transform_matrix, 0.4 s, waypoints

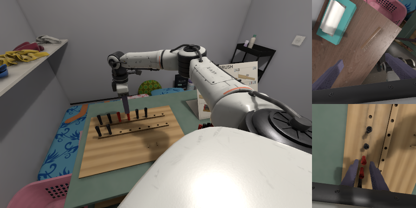R 550 -414 863, -1 0 -100, -76 65 1, 34. L 491 385 1043, 0 0 -100, 0 -100 0, 128. Base. Head -55 38. Camera 120 -71 1308, 45 -65 -62, -82 -57 0
right matrix: -0.649 -0.761 -0.012 0.550 -0.761 0.649 -0.003 -0.414 0.010 0.007 -1.000 0.863; gripper: 0.034
left matrix: 1.000 0.000 0.000 0.491 0.000 -1.000 0.000 0.385 0.000 0.000 -1.000 1.043; gripper: 0.128
base: 0.000 0.000 0.000
head: -0.960 0.664

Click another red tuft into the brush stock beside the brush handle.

right matrix: -0.656 -0.755 -0.003 0.550 -0.755 0.656 0.002 -0.416 0.001 0.003 -1.000 0.835
